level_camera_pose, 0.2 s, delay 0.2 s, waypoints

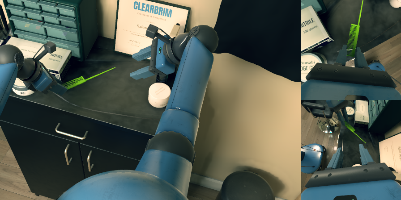R 10 725 703, -69 68 23, 7 -26 96, 50. L -232 862 730, 41 85 33, 60 2 -80, 27. Camera 935, 5 78 62, 100 -6 0
R503681426431568523507474596050 L442716432541585533560502420027

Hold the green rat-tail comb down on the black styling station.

R503681426431569523507474596050 L456695432548583528533512406000
